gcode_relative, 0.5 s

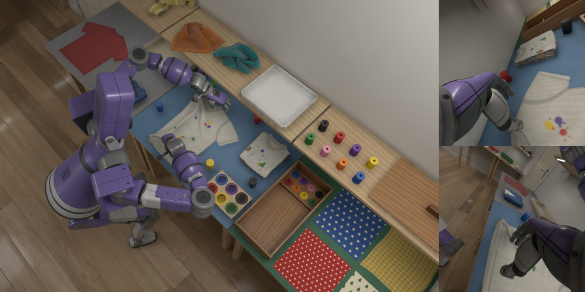R 324 42 818, 0 2 -100, -3 100 2, 58, tips 15 10 124, 21 83 125, 4 83 125, -12 84 122. L 643 170 819, 5 3 -100, -84 54 -3, 58, tips 15 -10 124, 21 -83 125, 4 -83 125, -13 -84 122. Base. Camera 230 -779 2353, 19 43 -88, 92 -39 1

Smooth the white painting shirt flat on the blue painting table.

T1 G91 G1 X11.9 Y-8.8 Z-39.7 A0.5 B0.1 C0.0 S57.8
T2 G91 G1 X2.8 Y-13.5 Z-40.4 A0.0 B0.1 C-2.1 S58.2
